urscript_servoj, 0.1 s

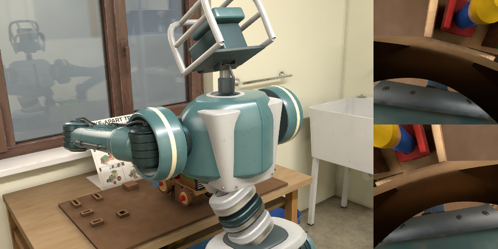R joints 87 47 -102 106 86 -73 -30, 437 -185 76, 0 8 -100, 100 0 0, 0. L joints 86 16 -100 93 86 -74 -12, 435 -1 76, 0 -8 -100, -100 -1 0, 0. Torso joints 355. Base. Camera -709 647 640, 79 -56 -25, -58 -81 -4
servoj([1.5146, 0.8247, -1.7768, 1.8563, 1.5011, -1.2793, -0.5310]) # right
rq_move(255) # right
servoj([1.4974, 0.2848, -1.7511, 1.6240, 1.5016, -1.3000, -0.2150]) # left
rq_move(255) # left
set_torso([0.355])
set_base([0.000, 0.000, 0.0000])

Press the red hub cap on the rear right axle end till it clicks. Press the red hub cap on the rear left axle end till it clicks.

servoj([1.5093, 0.8469, -1.7709, 1.8600, 1.5089, -1.2697, -0.5544]) # right
rq_move(254) # right
servoj([1.4934, 0.3090, -1.7468, 1.6420, 1.4990, -1.2880, -0.2245]) # left
